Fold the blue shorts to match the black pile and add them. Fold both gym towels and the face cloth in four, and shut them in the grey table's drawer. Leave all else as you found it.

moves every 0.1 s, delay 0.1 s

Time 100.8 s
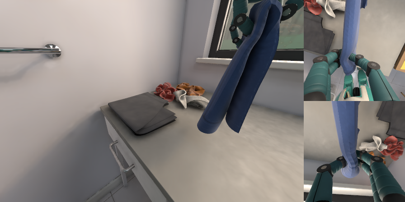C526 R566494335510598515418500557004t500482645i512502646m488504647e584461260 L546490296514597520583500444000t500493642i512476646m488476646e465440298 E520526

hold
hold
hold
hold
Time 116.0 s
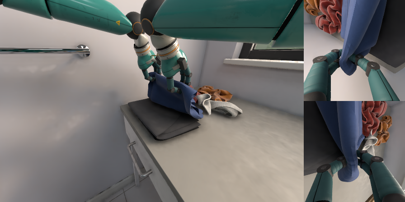C526 R529532343545581537569442543003t500483645i512503646m488503647e553490266 L504531377528585546440552439000t500493642i512477645m488477646e425470309 E520526

hold
hold
hold
R505500503497506502500 L500502496
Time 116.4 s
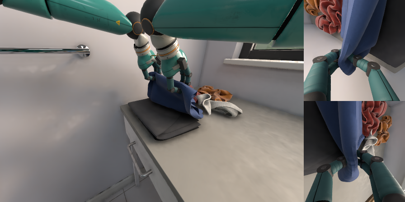C526 R529532343545581537569442543003t500483645i512503646m488503647e553490266 L504531377528585546440552439000t500492641i512476646m488476646e425470309 E520526

R504501502499506504500 L498503495507504500500
R504502501501505506500 L496506495507505501500
R504503500503505508500 L494508494507506501500
R498507497505503509500 L492508495507506500500
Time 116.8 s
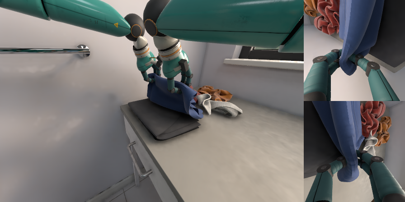C526 R529532343542581541572443540003t500483645i512503646m488503647e556491266 L503533375528584547438553443000t500493642i512477645m488477646e424470309 E520526

R494508495508501509500 L490510495505505500500
R493509493507501506500 L488513494503504501500
R492510493505501503500 L488514493502503501500
R490511493504500502500 L487514494502503501500
